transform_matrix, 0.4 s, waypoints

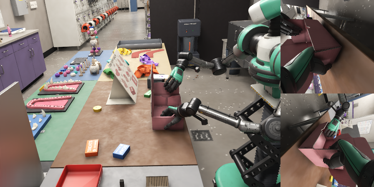R 539 -108 923, 56 -3 -83, 4 100 -1, 0, tips 15 36 124, 21 49 124, 4 50 123, -13 50 122, -28 51 110. L 584 112 824, 69 0 -73, 6 100 5, 3, tips 18 -38 123, 21 -56 124, 4 -55 124, -12 -55 120, -27 -56 108. Base. Camera 663 1177 1476, 4 -92 -40, -100 -1 -5
right matrix: -0.827 0.038 0.561 0.539 0.027 0.999 -0.028 -0.108 -0.562 -0.008 -0.827 0.923; gripper: 0.000; thumb: 0.015 0.036 0.124; index: 0.021 0.049 0.124; middle: 0.004 0.050 0.123; ring: -0.013 0.050 0.122; little: -0.028 0.051 0.110
left matrix: -0.725 0.057 0.687 0.584 0.077 0.997 -0.002 0.112 -0.685 0.051 -0.727 0.824; gripper: 0.003; thumb: 0.018 -0.038 0.123; index: 0.021 -0.056 0.124; middle: 0.004 -0.055 0.124; ring: -0.012 -0.055 0.120; little: -0.027 -0.056 0.108
base: 0.000 0.000 0.000

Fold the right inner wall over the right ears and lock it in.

right matrix: -0.811 0.042 0.584 0.538 0.127 0.986 0.107 -0.140 -0.571 0.161 -0.805 0.918; thumb: 0.015 0.035 0.124; index: 0.021 0.050 0.124; middle: 0.004 0.051 0.123; ring: -0.013 0.051 0.122; little: -0.029 0.052 0.110
left matrix: -0.724 0.063 0.687 0.583 0.077 0.997 -0.010 0.111 -0.685 0.045 -0.727 0.820; gripper: 0.000; thumb: 0.021 -0.068 0.108; index: 0.020 -0.042 0.118; middle: 0.004 -0.046 0.120; ring: -0.012 -0.054 0.120; little: -0.027 -0.055 0.108
